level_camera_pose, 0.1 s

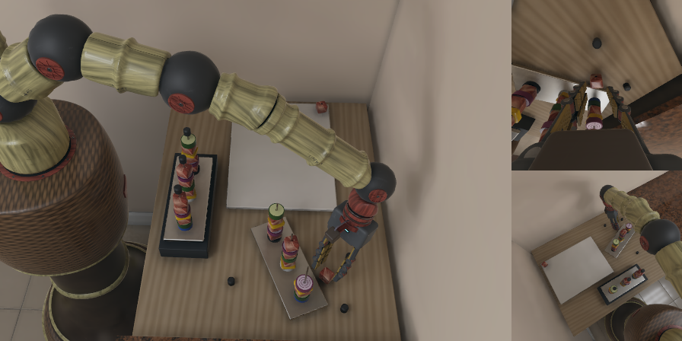R 189 1071 495, -22 95 -22, 70 0 -72, 43. Base. Camera 1138, 1 81 58, 100 -1 0
R547768374478595478570500428043 B500500500

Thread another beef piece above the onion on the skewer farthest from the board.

R547770373488598488569500428043
